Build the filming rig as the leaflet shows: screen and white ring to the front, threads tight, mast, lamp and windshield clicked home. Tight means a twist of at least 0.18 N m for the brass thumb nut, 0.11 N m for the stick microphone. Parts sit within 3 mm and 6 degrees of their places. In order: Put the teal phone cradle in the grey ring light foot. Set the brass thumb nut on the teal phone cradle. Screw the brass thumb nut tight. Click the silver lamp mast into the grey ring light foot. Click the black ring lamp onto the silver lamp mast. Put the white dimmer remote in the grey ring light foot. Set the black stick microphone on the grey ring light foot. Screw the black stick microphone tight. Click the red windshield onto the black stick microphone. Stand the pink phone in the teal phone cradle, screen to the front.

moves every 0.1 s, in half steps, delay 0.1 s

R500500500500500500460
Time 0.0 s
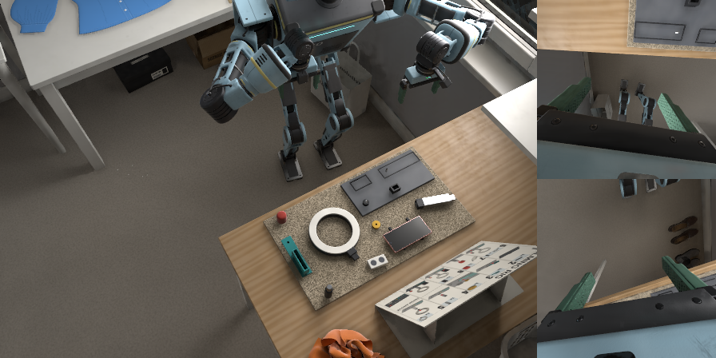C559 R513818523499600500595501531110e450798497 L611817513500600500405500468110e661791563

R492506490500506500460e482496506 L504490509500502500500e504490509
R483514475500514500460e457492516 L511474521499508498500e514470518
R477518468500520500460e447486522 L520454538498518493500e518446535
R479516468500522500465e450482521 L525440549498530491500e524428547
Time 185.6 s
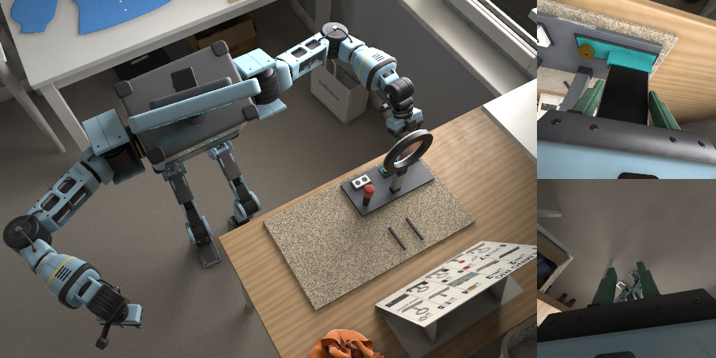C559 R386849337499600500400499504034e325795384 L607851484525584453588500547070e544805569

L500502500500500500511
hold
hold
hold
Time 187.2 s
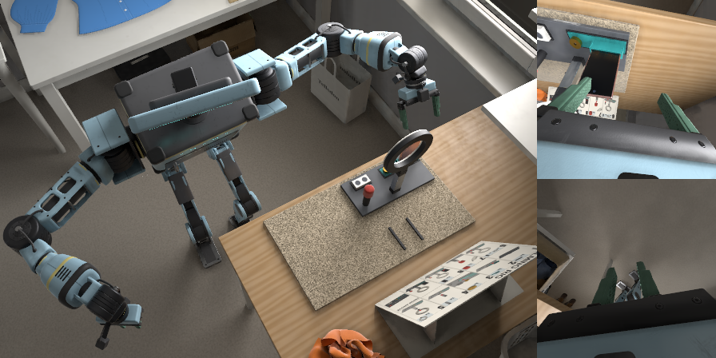C559 R386849338500600500400499504034e325794384 L620830503523584450592499540109e545805569

L582444534501490502500
L583452514503486503500
L567464502
L548476499502494500500
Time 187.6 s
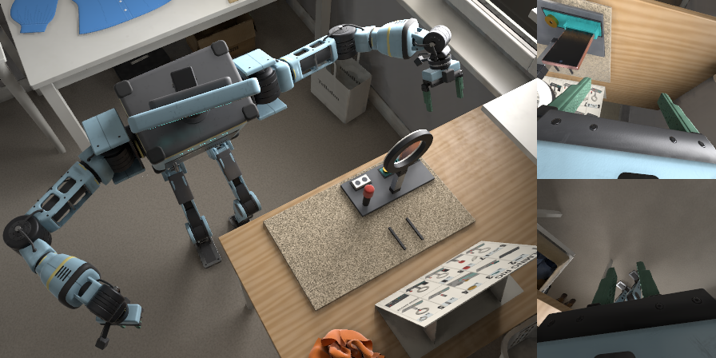C559 R386850337499600500400499504034e325794384 L637819508524584452589501545109e554797557

L525488498
hold
hold
hold
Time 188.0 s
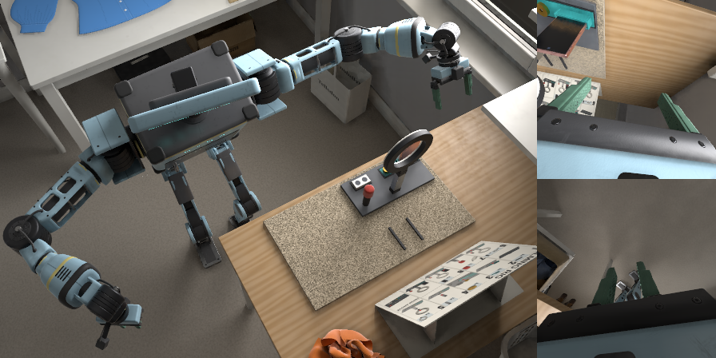C559 R386850338499600500400499504034e325794384 L640818507524585453588501547109e556796554

hold
hold
hold
hold
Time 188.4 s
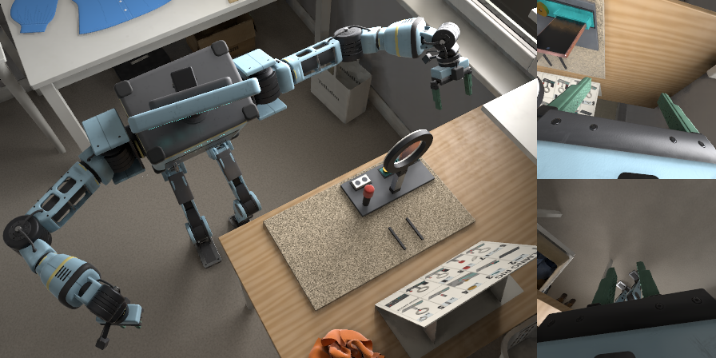C559 R386850337499600500400499504034e325794384 L640818507525585453588500547109e556796554

hold
hold
hold
hold
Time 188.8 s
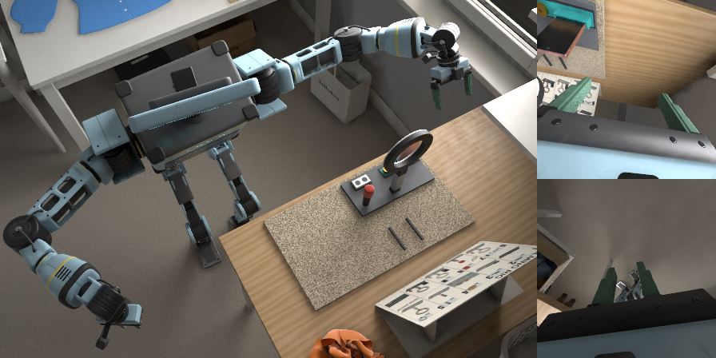C559 R386849337499600500400499504034e325794384 L640818507525585453588500547109e556796554

done
